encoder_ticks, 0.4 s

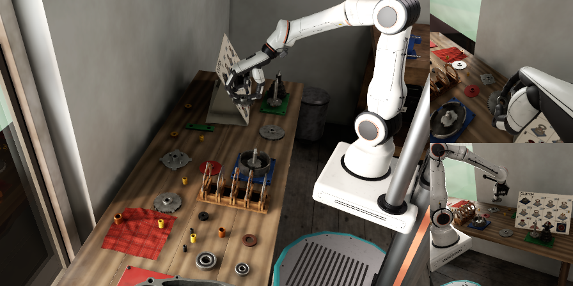R joints 18 0 119 33 58 -86, 547 9 225, -7 21 -97, 89 46 4, 13, tips 25 42 155, 25 90 157, 9 64 89, -14 61 79, -31 59 72. Torso joints 514. Base. Camera -31 1226 1008, 40 -70 -59, -86 -51 1
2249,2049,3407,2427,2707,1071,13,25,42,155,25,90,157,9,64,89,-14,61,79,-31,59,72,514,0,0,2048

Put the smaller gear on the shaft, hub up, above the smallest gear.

2377,2138,3283,2332,2885,912,0,27,59,147,28,73,148,9,63,89,-14,61,80,-30,59,73,514,0,0,2048
